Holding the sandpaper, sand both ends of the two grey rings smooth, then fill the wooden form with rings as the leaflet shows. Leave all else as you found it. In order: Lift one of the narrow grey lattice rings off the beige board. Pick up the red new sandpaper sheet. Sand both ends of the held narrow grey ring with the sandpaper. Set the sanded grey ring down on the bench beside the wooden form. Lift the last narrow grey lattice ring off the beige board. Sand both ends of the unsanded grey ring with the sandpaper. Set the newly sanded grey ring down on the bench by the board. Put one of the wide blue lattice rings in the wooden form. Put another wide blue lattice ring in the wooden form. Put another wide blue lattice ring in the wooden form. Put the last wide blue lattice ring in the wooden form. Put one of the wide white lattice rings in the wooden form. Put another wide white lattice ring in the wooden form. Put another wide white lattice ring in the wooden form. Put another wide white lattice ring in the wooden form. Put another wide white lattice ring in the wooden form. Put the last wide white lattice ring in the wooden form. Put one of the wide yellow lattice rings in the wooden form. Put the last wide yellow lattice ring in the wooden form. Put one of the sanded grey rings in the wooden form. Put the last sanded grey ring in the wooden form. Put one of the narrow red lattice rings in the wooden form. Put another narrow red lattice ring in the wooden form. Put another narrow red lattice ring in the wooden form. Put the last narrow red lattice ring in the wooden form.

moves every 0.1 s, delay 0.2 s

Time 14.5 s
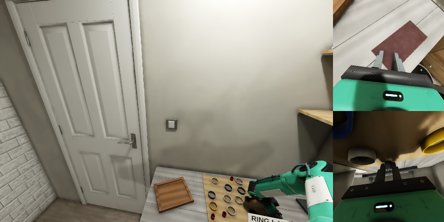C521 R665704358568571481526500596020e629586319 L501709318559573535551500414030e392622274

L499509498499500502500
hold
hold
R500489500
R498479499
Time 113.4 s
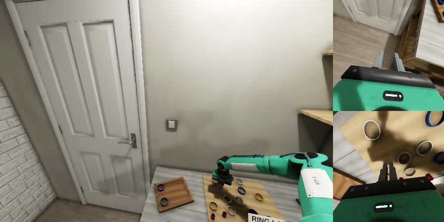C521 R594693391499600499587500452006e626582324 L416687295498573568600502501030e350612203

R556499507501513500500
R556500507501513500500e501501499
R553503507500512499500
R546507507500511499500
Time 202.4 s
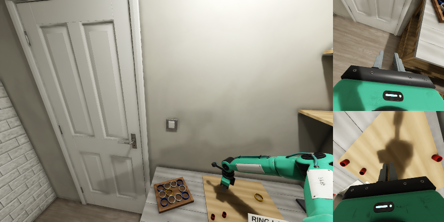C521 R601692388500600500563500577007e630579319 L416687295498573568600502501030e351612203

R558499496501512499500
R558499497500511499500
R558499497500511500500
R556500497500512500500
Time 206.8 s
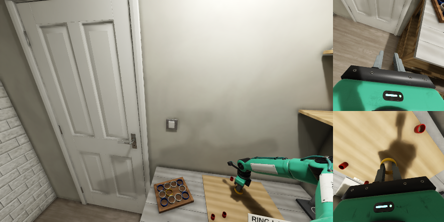C521 R610692388500600500572500569020e632579318 L416687296498573568600502501030e350612203

R445499503500491500500e482504520
R445499502500491501500
R444498503500491501500
R445499503500491500500
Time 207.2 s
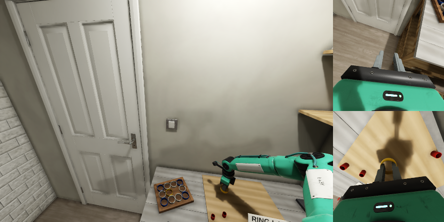C521 R590692390500600500564500577020e625580324 L416687295498574568600502501030e351612203

R444499503500491500500
R445498503500491500500e472506522
R444498503500491500500e469505523
R444498503500491500500e467506522
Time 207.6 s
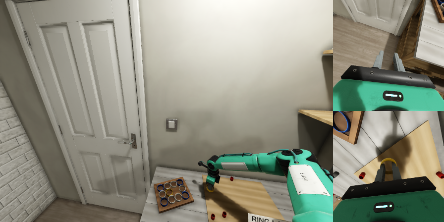C521 R564692391500600500552500586020e616583333 L416687295498573568600502501030e351612203

R445499503500492500500e466508520
R445499503500492500500e463508520
R445499503501491500500e462508519
R445498503501491501500e462508517
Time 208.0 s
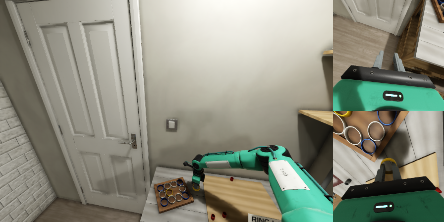C521 R544692393500600500542500591020e602586341 L416688295498573568600502501030e351612203

R446500503500491501500e459508516
R453505502500492500500
R461512502500493500500
R477516501
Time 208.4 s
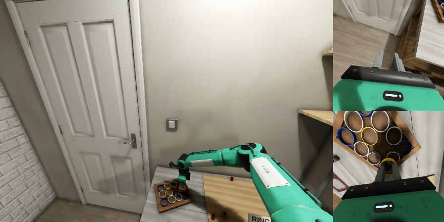C521 R522693395500600500530500595020e586588348 L416687295498573568600501501030e351612203

R490516499
R498510499
hold
hold
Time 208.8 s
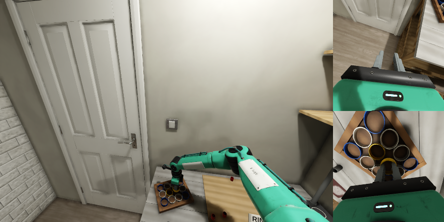C521 R515699395500600499527501596020e579593349 L416687295498573568600502501030e351612203

hold
R501500499
R502502500
R502503500
R501504499
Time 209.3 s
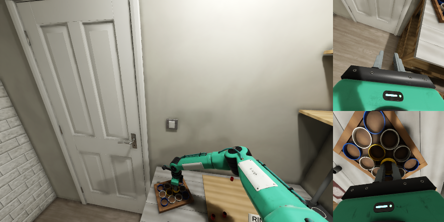C521 R516700395500600500527500596020e579594349 L416687295498573568600501501030e351612203

R500504499
R500504499
R500504499
R501505499
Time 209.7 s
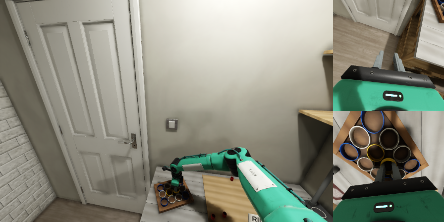C521 R516702395500600500527500596020e578595348 L416687295498573568600501501030e351612203

R501504499
R501504499
R500503499
hold
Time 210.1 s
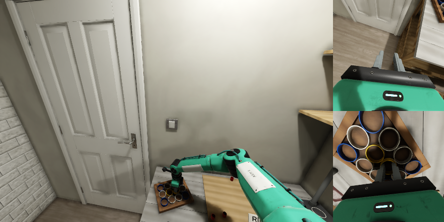C521 R516704395500600500527500596020e577597348 L416687295498573568600501501030e351612203

hold
R500499499500499500496
hold
hold
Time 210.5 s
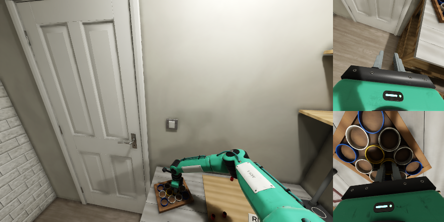C521 R516705395500600500527500596016e577597348 L416687295498573568600501501030e351612203

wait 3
R501490499501500500492
R501481499
R500472497e507483503
R498470493499499500504e507481503
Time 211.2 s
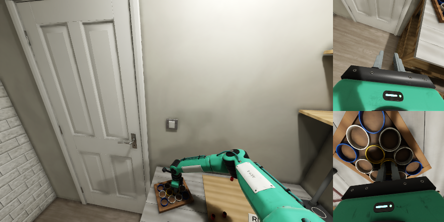C521 R516702395500600500526500596007e579595348 L416687295498573568600501501030e351612203

R496475488500494500500
R495486481500487500503
R493494475500483500500
R493498473499482500504
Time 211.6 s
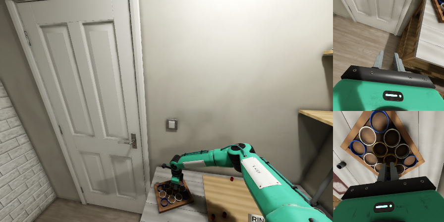C521 R514692391500600501521499598014e583588349 L416687295498573568600501501030e351612203

R492500471499481500500
R491500471500481500504
R491500470500481500500
R491500470500481500504e495498502
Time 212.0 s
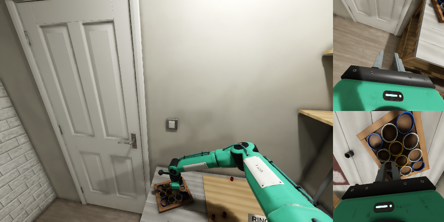C521 R511692379500600500490500600022e584588349 L416687295498573568600501501030e351612203

R491500470500482500500
R491500470500482500503
R492501471500482500500
R492501471499481500504
